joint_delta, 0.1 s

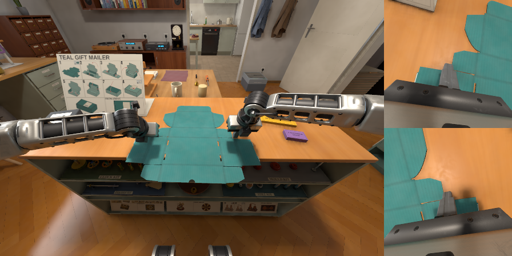R joints 90 43 -104 100 -111 67 -117, 520 -189 17, 34 -1 -94, -1 -100 0, 0. L joints 77 48 -93 111 -138 68 -107, 521 180 19, 59 -1 -81, -1 -100 0, 0. Torso joints 333. Base. Head 0 42. Camera 124 0 413, 74 0 -67, 0 -100 0

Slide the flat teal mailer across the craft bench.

R519504513484528514469500 L523506513492536506472500 B500500500 E501499
